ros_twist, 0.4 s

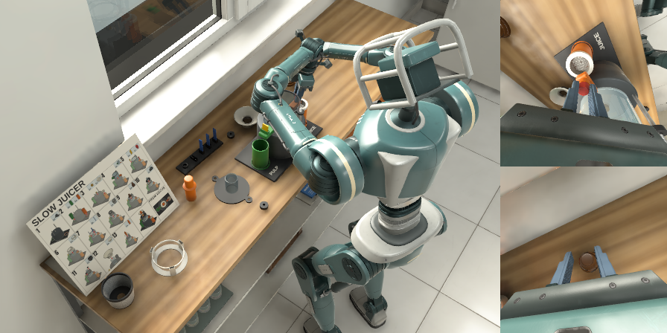R 738 -166 878, 64 6 -76, 11 -99 1, 40. L 508 -31 956, 7 13 -99, -91 42 -1, 18. Base. Camera -565 865 2271, 53 -34 -78, -54 -84 0

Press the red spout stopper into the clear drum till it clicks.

right_twist: {linear: {x: 0.000, y: 0.000, z: 0.000}, angular: {x: 0.00, y: 0.00, z: 0.00}}
right_gripper: {position: 0.040}
left_twist: {linear: {x: -0.001, y: -0.001, z: 0.018}, angular: {x: 0.00, y: 0.00, z: 0.00}}
left_gripper: {position: 0.000}
cmd_vel: {linear: {x: 0.000, y: 0.000}, angular: {z: 0.000}}
